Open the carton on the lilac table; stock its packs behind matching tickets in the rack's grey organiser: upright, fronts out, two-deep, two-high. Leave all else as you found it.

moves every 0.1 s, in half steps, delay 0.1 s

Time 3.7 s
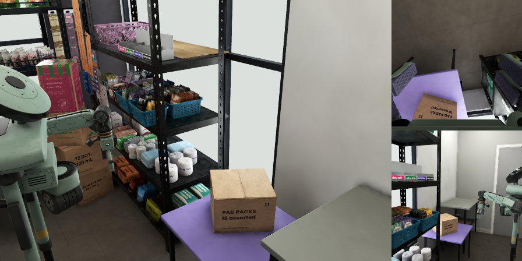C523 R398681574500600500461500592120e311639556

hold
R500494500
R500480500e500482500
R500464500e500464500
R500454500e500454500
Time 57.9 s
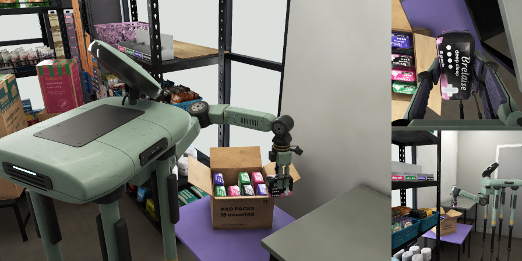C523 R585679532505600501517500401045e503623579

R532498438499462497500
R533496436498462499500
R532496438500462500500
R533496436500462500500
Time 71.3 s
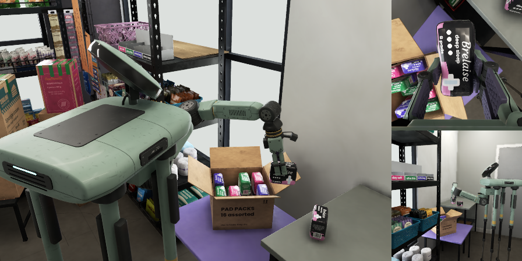C523 R585666535524597495481500402045e494623584

R522482448500462500500e550492467
R522482448500462500500e551494465
R522482448501462498500e556498461
R523482446501462498500e550490458
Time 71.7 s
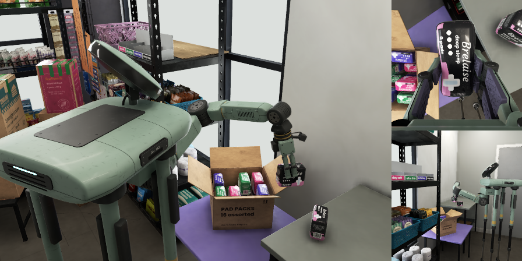C523 R589662524524597502510500400045e505621577

R522484448500462500500
R522484448500462500500
R522488448500464500500
R522492448500462500500
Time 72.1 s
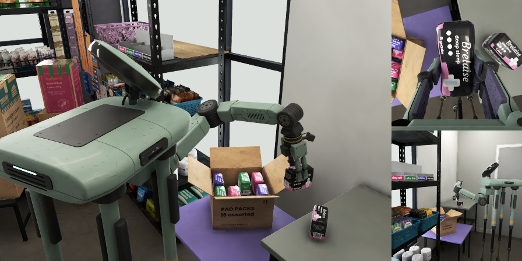C523 R594658513522597509537500407045e515618567

R522496448498462499500
R523498446499462497500
R522500448501462498500
R522500448500462500500
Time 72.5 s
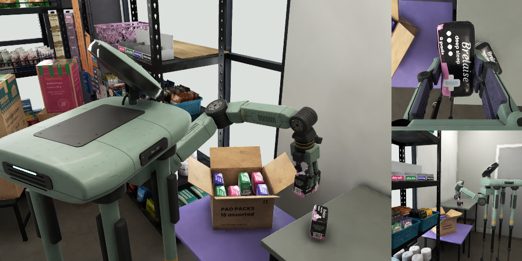C523 R600657500519597516564500423045e525613551

R523498446500462500500
R523500446500462500500
R523500446501464498500
R520502452501466498500
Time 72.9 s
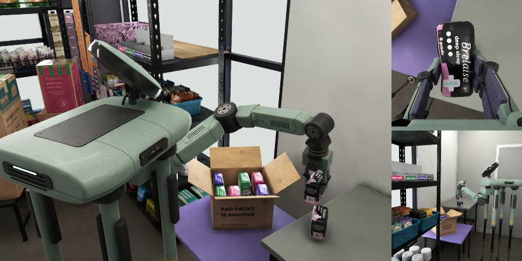C523 R604657489513597520583500445045e533613537

R515518463500474500500
R508536479500484500500
R504538493
R501530498
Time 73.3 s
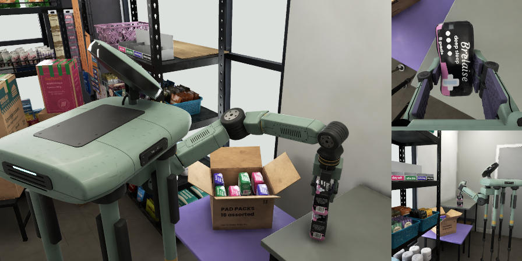C523 R607661482509597522591501459045e536615530

R500516500
hold
hold
hold
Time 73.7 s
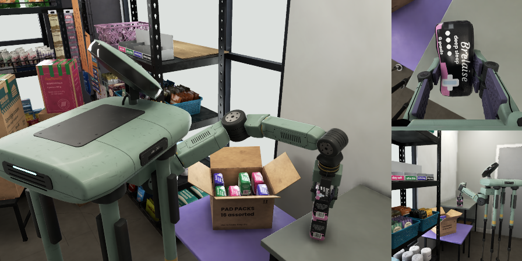C523 R607665482510597522591500460045e537617531

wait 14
R500500500500500500540
R500500500500500500540
R500500500500500500540
R500500500500500500540
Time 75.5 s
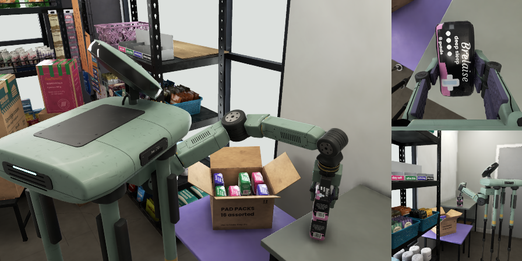C523 R607665482510597522591500459053e537617531

R500500500500500500540
R500500500500500500540
R500500500500500500540
R500500500500500500538
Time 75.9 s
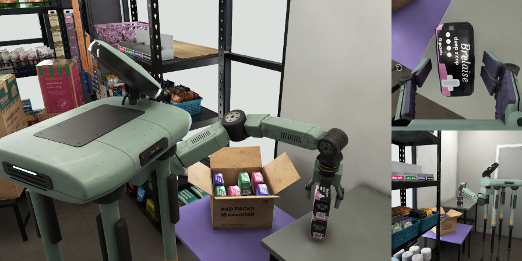C523 R607665482510597522591500459085e537617531

hold
hold
hold
hold
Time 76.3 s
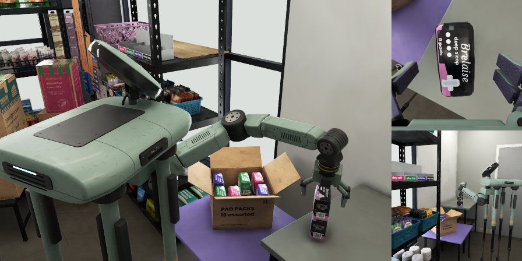C523 R607665482510597522591500459119e537617531

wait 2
R500496500
R500472500
R500446500
R496442503500510496500
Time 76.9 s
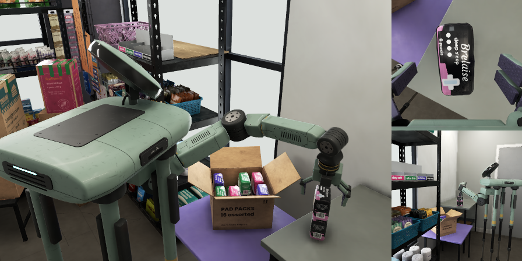C523 R607661482510597522591500459119e536614530

R493458505503524490500
R493478510505532489500e482490536
R491494509506536488500e491512545
R492504507505536487500e490518551
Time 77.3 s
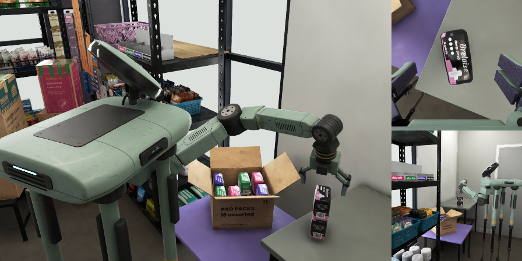C523 R606653483520595522583496444119e533612536

R492504507505536487500e485510548
R490502506506536488500e488520546
R490502506506534488500e493530546
R489504508504534488500
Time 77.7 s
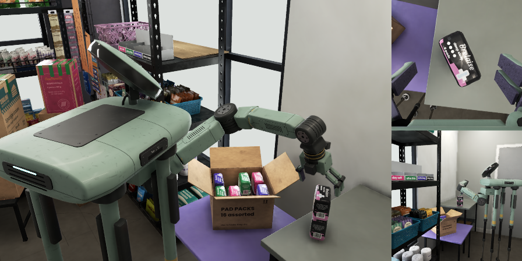C523 R604654485533592519566491426119e531615544

R489504508504534488500
R490504506505536487500
R490502506505536487500
R490502506506536488500
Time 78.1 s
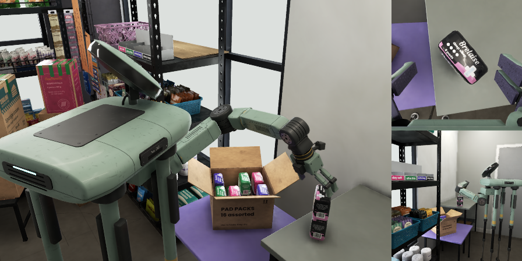C523 R602655486546588512544489411119e527619554

R490502506506536488500
R490504506504536488500
R490504506504534488500
R490502506505534487500
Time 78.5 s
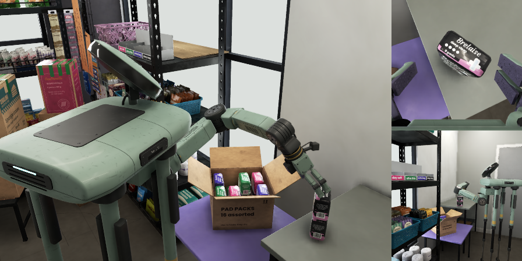C523 R600655488556583501518490402119e521622564

R490502506505534487500
R490504506504536488500
R490504506504536488500
R490504506505534487500
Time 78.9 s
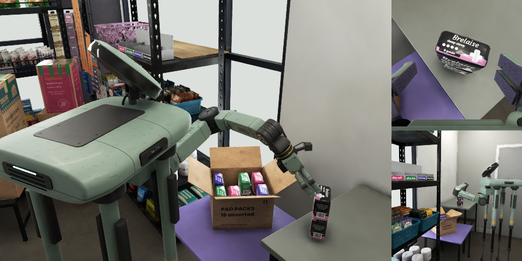C523 R597656489563577489491493401119e515628572

R488506505505534487500
R491530504503530481500
R497558505498524477500
R501586503492516471500e466610536
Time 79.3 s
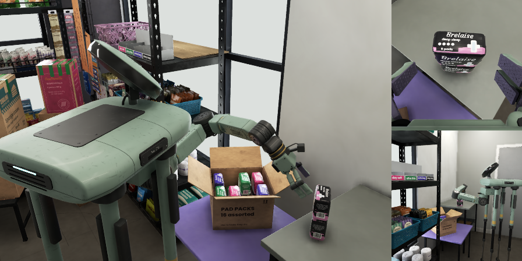C523 R595658490567570475466499406119e509637580

R503596499488506471500
R502586496488502476500
R501562498493500483500
R501534498496500489500
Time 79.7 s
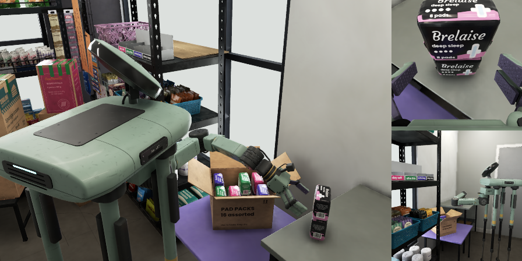C523 R596677490577554466460500409119e501660586

R500512500
R500502500
hold
hold
hold
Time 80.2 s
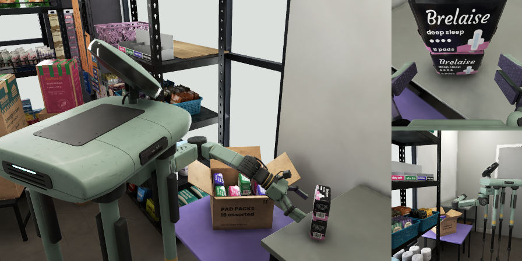C523 R596681490579550465460500409119e500667587

R515504492500494500500
R532510485500490500500
R537512481500492500500e541504476
R534508486500494500500e531500482
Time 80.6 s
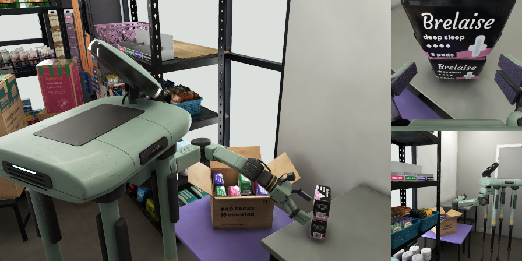C523 R600682488581550469464500407119e504668584

R530506489e527500482
R533506488
R530508489
R528504489
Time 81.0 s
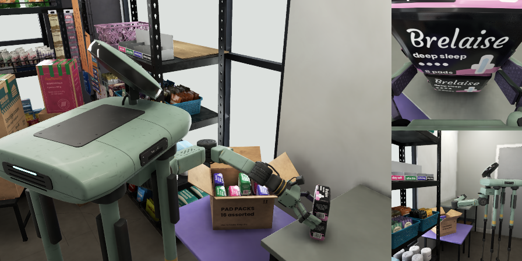C523 R607684485581550470465500406119e510668580

R514502494
hold
R500500500
hold
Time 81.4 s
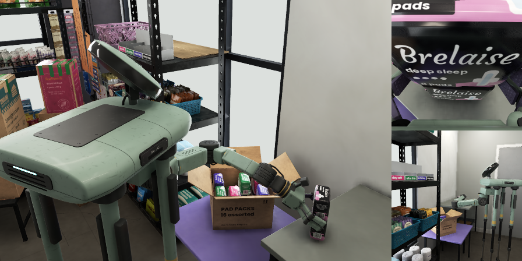C523 R610684484581550470465500406119e513668578

R500500500500500500466
hold
hold
hold
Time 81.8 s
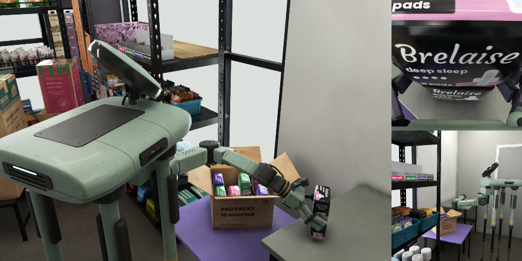C523 R610684484581550470465500406105e513668578

hold
hold
hold
hold
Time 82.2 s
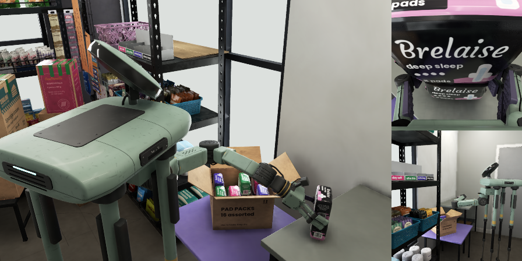C523 R610684484581550470465500406086e513668578

hold
hold
hold
hold
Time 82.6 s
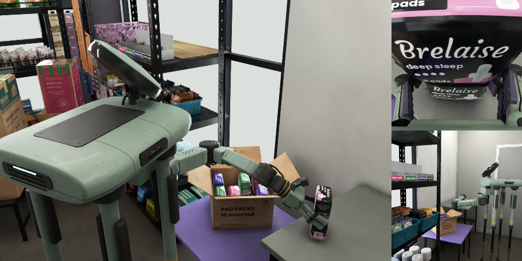C523 R610684484581550470465500406086e513668578

R500480500
R500458500
R500440500
R497426501e507448499
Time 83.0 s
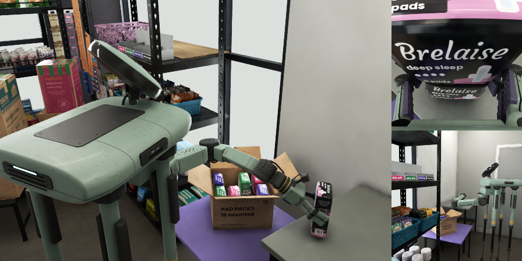C523 R610679484581550470465500406086e513666578

R484416505500502500500e495438509
R467410512500504500500
R444424523498508499500
R426438532499510497500
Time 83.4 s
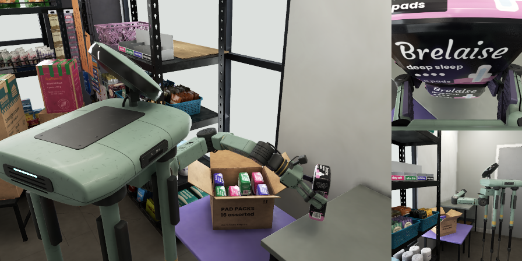C523 R605661486581550468463500407086e512654580

R415446535499510497500
R413448534499510497500
R416450534500510500500
R415450535500510500500
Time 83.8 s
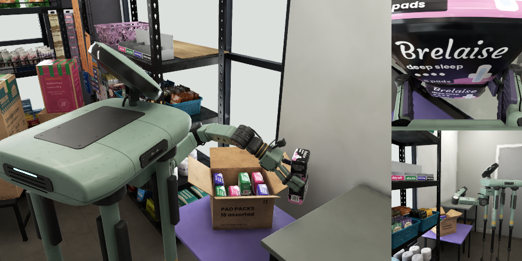C523 R587650493579548462457500410086e497651589

R412448536498512499500
R413448534498512499500
R415448535500510500500
R415450535500510500500
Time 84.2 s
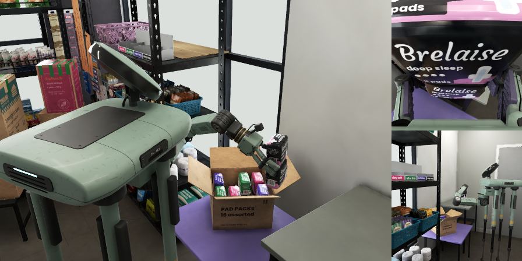C523 R566637501576548455449500414086e477651595

R414448537498512499500
R414448537498512499500
R418450534498510499500
R424454531498510499500
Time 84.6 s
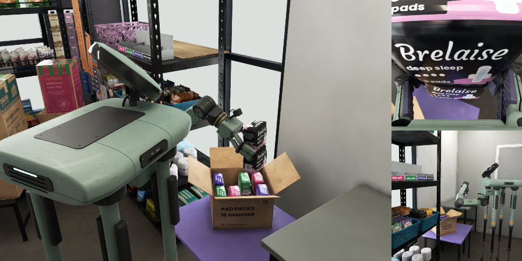C523 R548626509573547449443500418086e463655597

R435460527498508499500
R453470521500506500500
R477484511
hold
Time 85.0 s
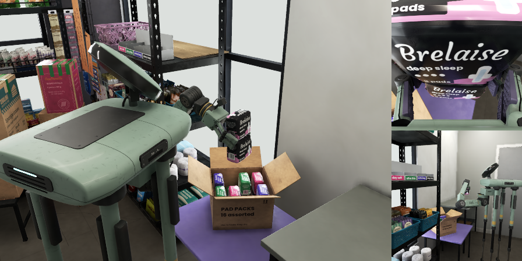C523 R537620513571546446439501421086e458657597

hold
hold
E502498
E518482
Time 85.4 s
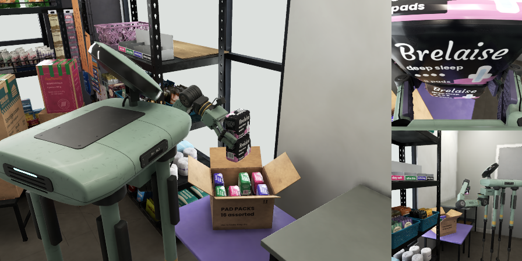C523 R537620513570546446439500421086e458657597

E547453
E580419
E606392
E617380
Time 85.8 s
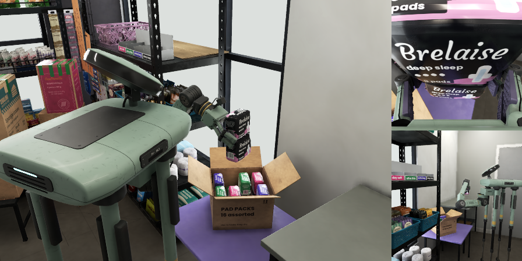C523 R537620513570546446439500421086e458657597

E610387
E585413
hold
hold
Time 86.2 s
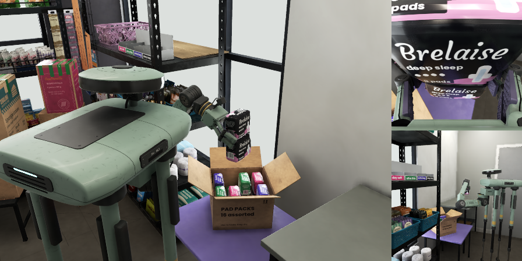C523 R537620513570546446439500421086e458657597

hold
hold
hold
hold
hold
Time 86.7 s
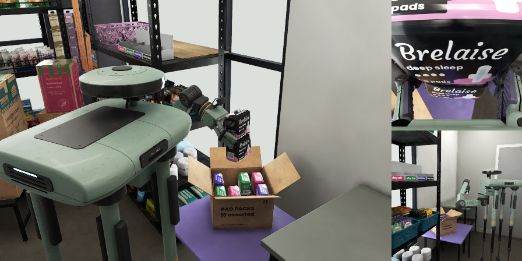C523 R537620513570546446439500421086e458657597

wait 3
B501503500
B502507500
B504512500
B505516500
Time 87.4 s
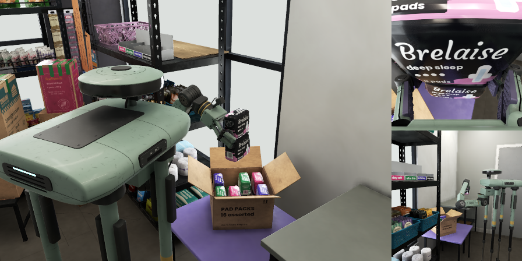C523 R536620514570546446439500421086e457657598

B507520500
B508523500
B509527501
B510531501
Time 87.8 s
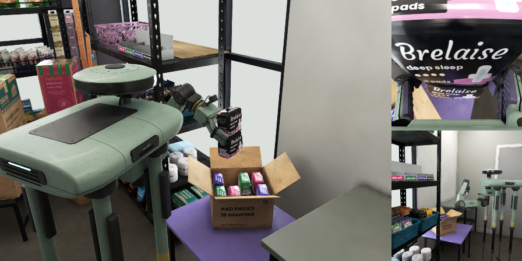C523 R530620521570546446439500421086e451657605

B511534500
B513537500
B513540500
B514542501
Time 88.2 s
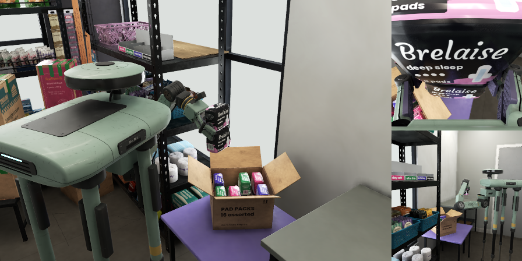C523 R517620534570546446439500421086e437657619

B514543501
B515543501
B515544500
B515545500
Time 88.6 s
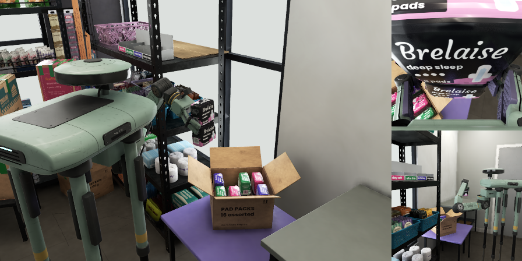C523 R503620549571546446439500420086e423657633

B515545500
B514544501
R500500500 B514542501
B514541500
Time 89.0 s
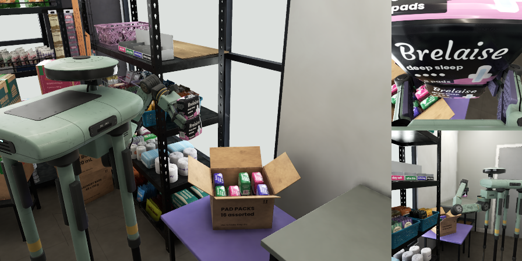C523 R491620562571546447440500420086e413657644

B514540500
B512536500
B511533501
B510531500
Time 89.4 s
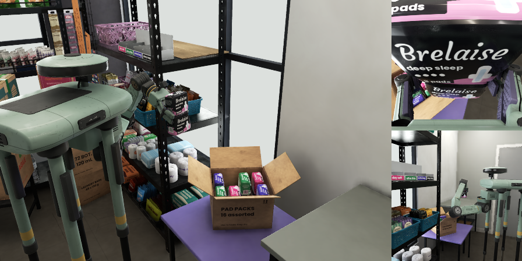C523 R478620574571546447440500420086e400657657

B509528500
B508525500
B507520501
B506516500
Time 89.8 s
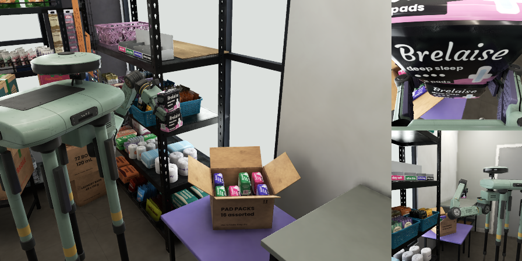C523 R469620584571546447440500420086e389657667

B504512500
B502508500
hold
hold
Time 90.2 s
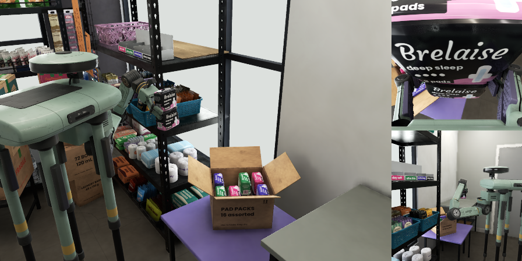C523 R466620586571546447440500420086e387657670

hold
hold
hold
hold
hold
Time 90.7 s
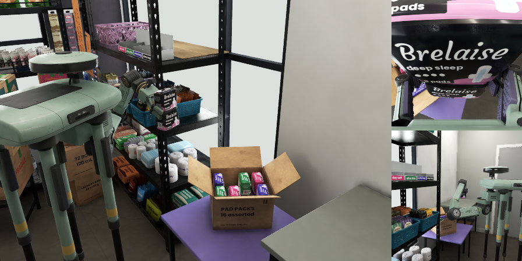C523 R466620586571546447440500420086e387657670

hold
hold
R487484521500492500500
R471466545500484500500
R459452563500476500500
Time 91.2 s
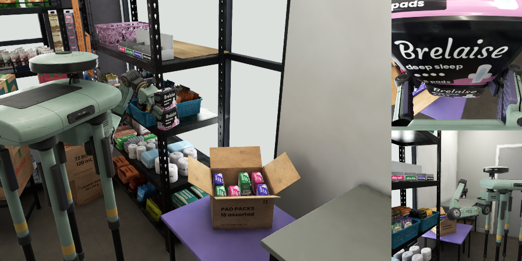C523 R466619588572546448441500419086e385656670

R453444574500472500500
R450440579500470500500
R450442579500470500500
R453444580500470500500e443468482
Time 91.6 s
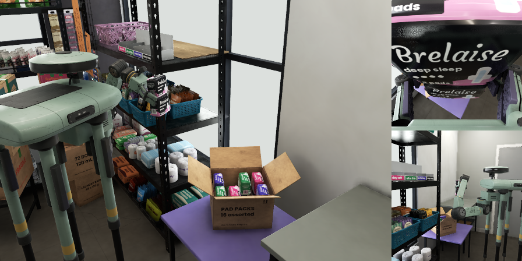C523 R456608603581546463458500409086e370650668

R451444581500470500500e445472482
R452444583500470500500e446470479
R451442585500468500500e449464476
R454444582501468502500
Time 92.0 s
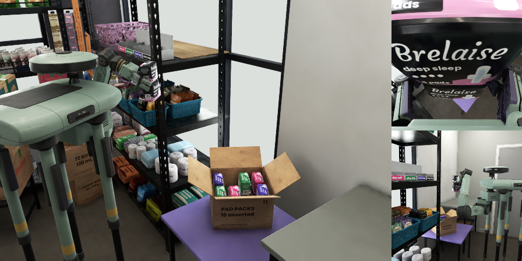C523 R444594623587546484482500402086e355643663

R455444584500470500500
R453444586502468499500
R455448586502470499500
R455448586500470500500
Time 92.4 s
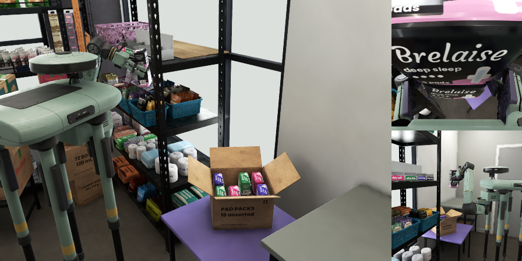C523 R434582641589546504505500400086e346635657

R454446588500468500500
R456448587500468500500e481460475
R455446590502468499500e486460478
R458448591502468499500
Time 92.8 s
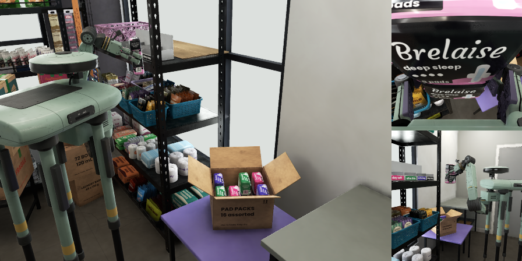C523 R425572657586546521524499403086e342629653

R457450589502468499500
R459452589500470500500
R460454586500472500500
R469462571502476499500
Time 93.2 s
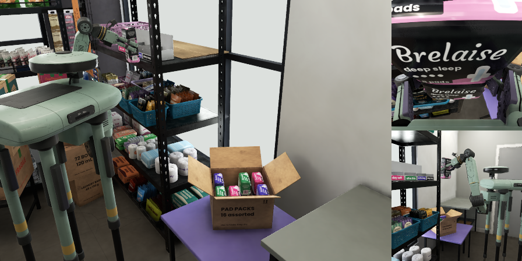C523 R415562676579547539544499410086e340619648

R479474550502482499500
R489486526
R496494510502496499500
hold
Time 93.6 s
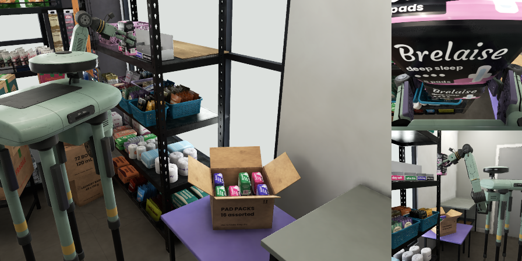C523 R410556687574547549555499417086e341613644

R502500499
hold
hold
hold
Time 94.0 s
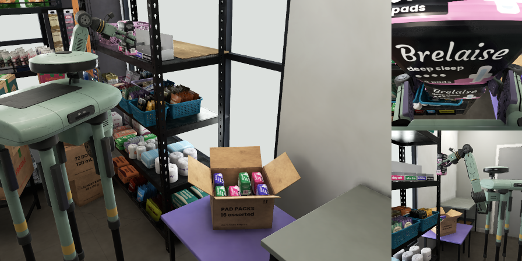C523 R410556687574546549556500417086e341614645

R525500518
R551500535
R575500551e551488524
R585500558e561486527
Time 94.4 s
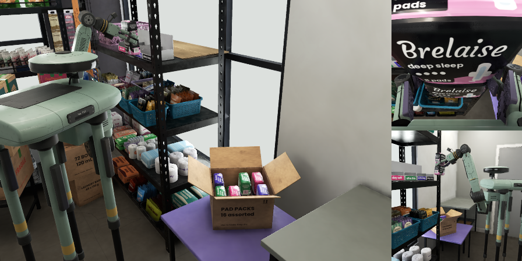C523 R415556691574546549555500417086e344612646

R591500562e566482523
R592500561e566480518
R589502558e565480516
R580504553501498502500e564484513
